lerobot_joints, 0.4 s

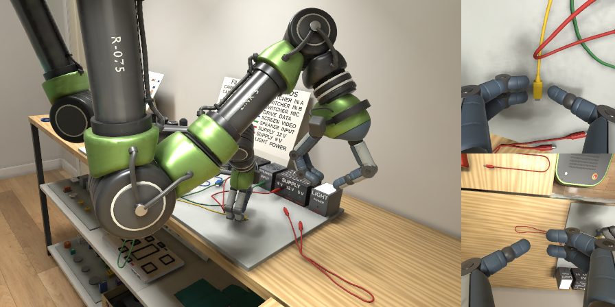R joints 16 -3 138 -38 -109 -137, 372 -370 231, 0 0 -100, -18 98 0, 20, tips 0 -19 130, 12 18 131, -12 18 131. L joints -48 15 78 -39 -82 -105, 462 -103 21, 0 0 -100, 90 43 0, 24, tips 0 21 130, 12 -19 131, -12 -20 130. Torso joints 727. Base. Camera -96 -604 447, 67 66 -33, 72 -69 7
{"right_j1.pos": 15.9, "right_j2.pos": -3.1, "right_j3.pos": 137.7, "right_j4.pos": -37.6, "right_j5.pos": -109.5, "right_j6.pos": -137.2, "right_grip.pos": 16, "right_thumb_x.pos": 0.0, "right_thumb_y.pos": -18.8, "right_thumb_z.pos": 129.8, "right_index_x.pos": 11.5, "right_index_y.pos": 18.3, "right_index_z.pos": 130.6, "right_middle_x.pos": -11.5, "right_middle_y.pos": 18.1, "right_middle_z.pos": 130.6, "left_j1.pos": -48.1, "left_j2.pos": 14.6, "left_j3.pos": 78.2, "left_j4.pos": -38.6, "left_j5.pos": -81.5, "left_j6.pos": -104.6, "left_grip.pos": 19, "left_thumb_x.pos": 0.0, "left_thumb_y.pos": 20.9, "left_thumb_z.pos": 129.7, "left_index_x.pos": 11.5, "left_index_y.pos": -19.5, "left_index_z.pos": 130.8, "left_middle_x.pos": -11.5, "left_middle_y.pos": -20.1, "left_middle_z.pos": 130.0, "t1.pos": 726.9, "forward.pos": 0.0, "left.pos": 0.0, "turn_left.pos": 0.0}

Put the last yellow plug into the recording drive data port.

{"right_j1.pos": 15.9, "right_j2.pos": -3.0, "right_j3.pos": 137.6, "right_j4.pos": -37.6, "right_j5.pos": -109.5, "right_j6.pos": -137.2, "right_grip.pos": 16, "right_thumb_x.pos": 0.0, "right_thumb_y.pos": -19.4, "right_thumb_z.pos": 130.1, "right_index_x.pos": 11.5, "right_index_y.pos": 18.2, "right_index_z.pos": 130.7, "right_middle_x.pos": -11.5, "right_middle_y.pos": 18.4, "right_middle_z.pos": 131.0, "left_j1.pos": -48.1, "left_j2.pos": 14.5, "left_j3.pos": 76.5, "left_j4.pos": -38.8, "left_j5.pos": -80.1, "left_j6.pos": -103.5, "left_grip.pos": 18, "left_thumb_x.pos": 0.0, "left_thumb_y.pos": 21.0, "left_thumb_z.pos": 129.8, "left_index_x.pos": 11.5, "left_index_y.pos": -19.4, "left_index_z.pos": 130.9, "left_middle_x.pos": -11.5, "left_middle_y.pos": -20.0, "left_middle_z.pos": 130.1, "t1.pos": 726.8, "forward.pos": 0.1, "left.pos": 0.0, "turn_left.pos": 0.0}
